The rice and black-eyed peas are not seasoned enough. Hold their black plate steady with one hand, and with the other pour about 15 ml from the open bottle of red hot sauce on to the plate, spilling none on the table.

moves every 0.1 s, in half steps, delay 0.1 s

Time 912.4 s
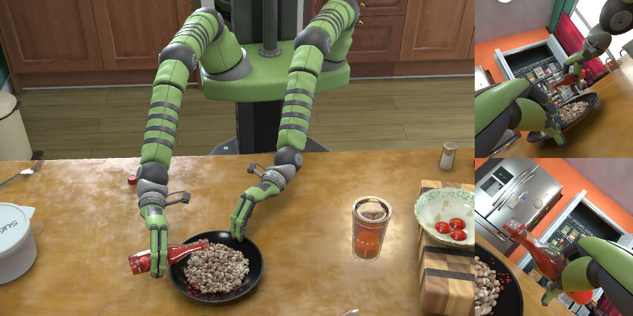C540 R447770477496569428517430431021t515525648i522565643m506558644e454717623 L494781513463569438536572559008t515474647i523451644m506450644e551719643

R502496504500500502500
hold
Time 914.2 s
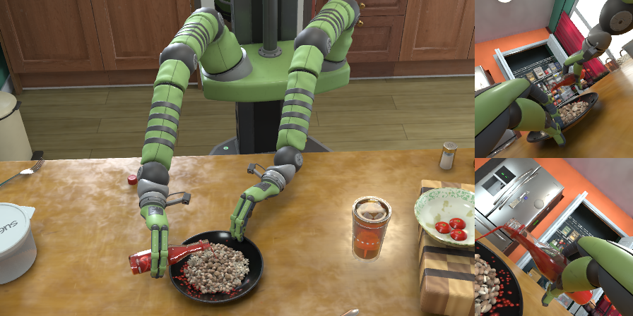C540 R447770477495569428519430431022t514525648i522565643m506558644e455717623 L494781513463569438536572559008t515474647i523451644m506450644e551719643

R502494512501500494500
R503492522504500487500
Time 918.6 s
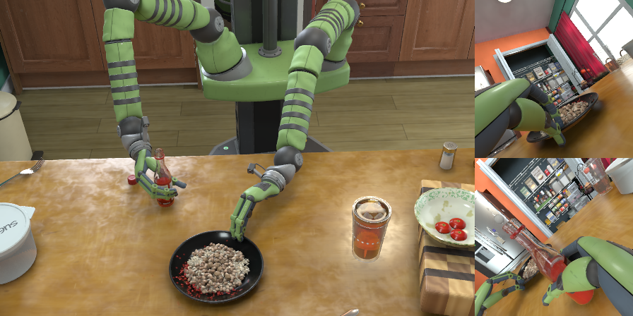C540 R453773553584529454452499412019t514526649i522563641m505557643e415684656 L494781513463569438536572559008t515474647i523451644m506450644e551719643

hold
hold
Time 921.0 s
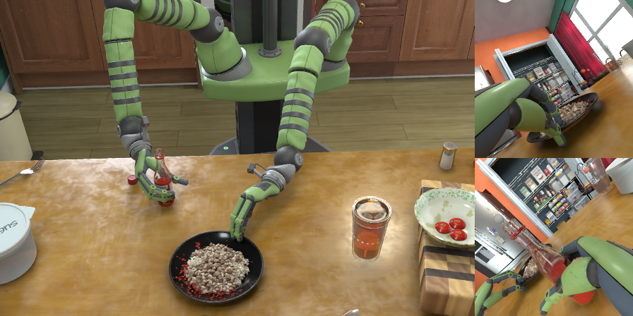C540 R453773553584529454452500412053t514509647i522579643m505575643e415683657 L494781513463569438536572559014t515475647i523446644m506446644e551719643

Rt500491498i500508501m500510501 Lt500507500
Rt500496499i500501500 Lt500508500
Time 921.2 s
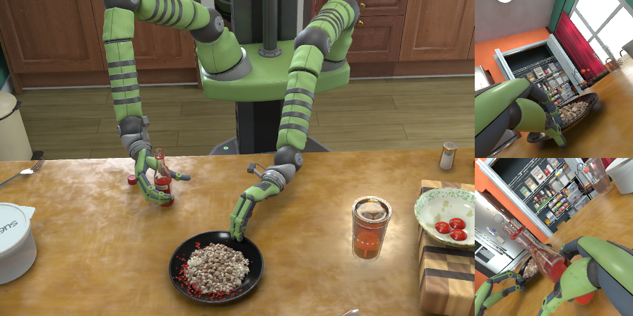C540 R453773553584529455452500412084t515493643i523594644m506589644e415683657 L494781513463569438536572559015t515476647i523446644m506446644e551719643

Ri500497500m500501500 Lt500508499
R500498502 Lt500508499
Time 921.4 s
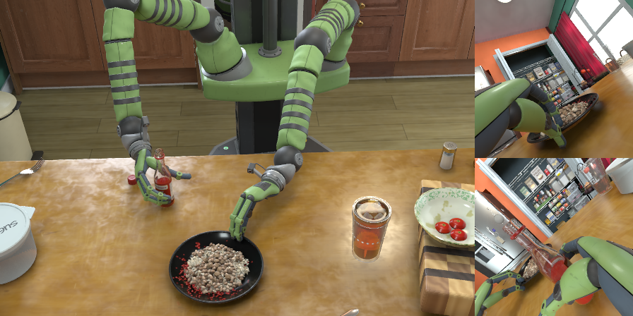C540 R453773553584529455452500412087t515491643i523594644m506591644e415683657 L494781513463569438536572559016t515476647i523446644m506446644e551719643

R494500503 L505498507t500509499
R487500506 L508494513
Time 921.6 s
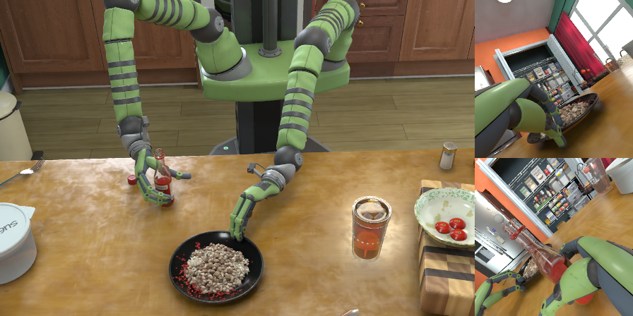C540 R453773553584529455452500412086t515491643i523592644m506591644e415683657 L494780513463569438536572559016t515477647i523446644m506446644e551719643

R469496510 L515482524
R452488516 L520470534
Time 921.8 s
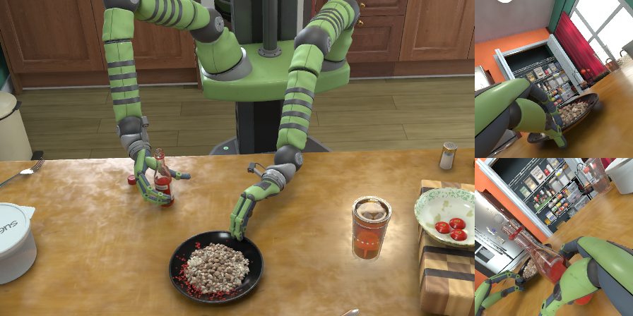C540 R451774553584529455453500412086t515491643i523592644m506591644e414684657 L495780514463569438536572559018t515479647i523446644m506446644e551716643

R434478523 L526454543t499505499
R421468528 L528440549t500498500i500498500m500498500
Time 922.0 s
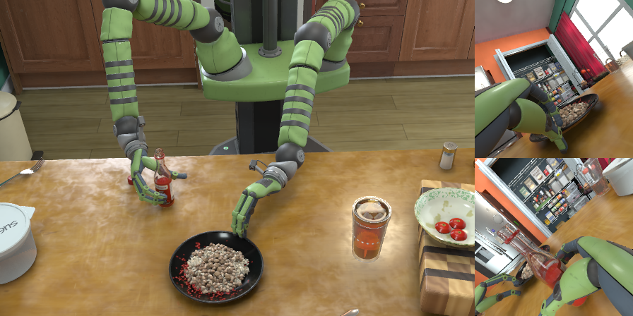C540 R447773554584529455452500412086t515491643i523592644m506591644e413683659 L497778516463569438536572559024t515484646i523446644m506446644e551710645

R417462533 L531434551t500493500i500497500m500497500
R420454534 L530432549t500492500m500497500
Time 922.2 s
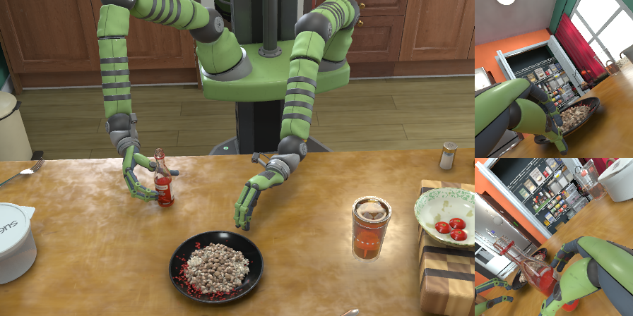C540 R441771556584529454452500412086t515491643i523592644m506591644e411681662 L499774520463569438536572559023t515483647i523445644m506445644e552702647

R432454533 L524436543
R443456529 L521444536
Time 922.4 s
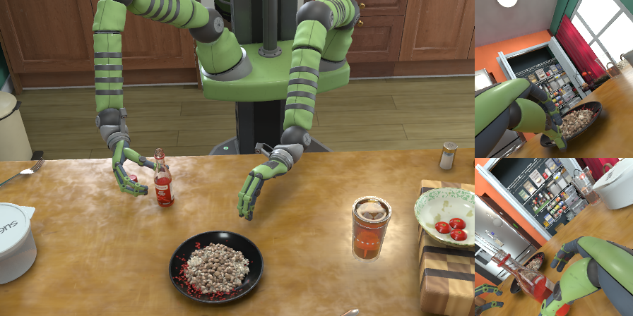C540 R434767559584529455452500412086t515491643i523592644m506591644e410679665 L501768524463569438536572559020t515477647i523443644m506443644e553695650

R458466521 L515456526
R472474516 L512468517
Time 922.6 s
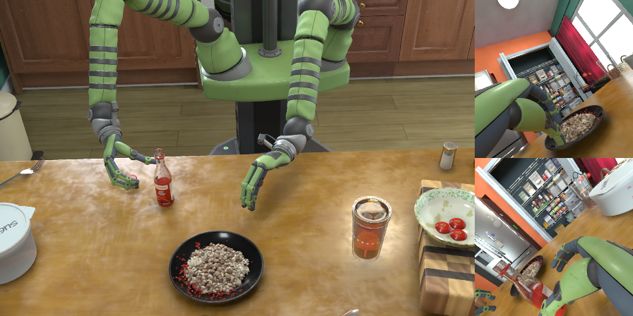C540 R430764561584529455452500412086t515491643i523592644m506591644e410677668 L502764527463569438536572559018t515476647i523443644m506443644e554691652

R485484510 L507482509
L505490505
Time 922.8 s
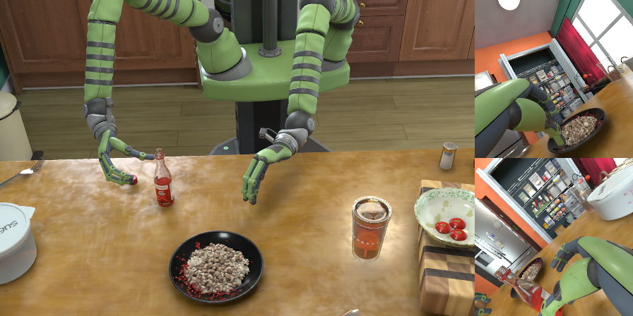C540 R427762562584529455452500412086t515491643i523592644m506591644e410676669 L503762528463569438536572559018t515476647i523443644m506443644e555689653

hold
hold
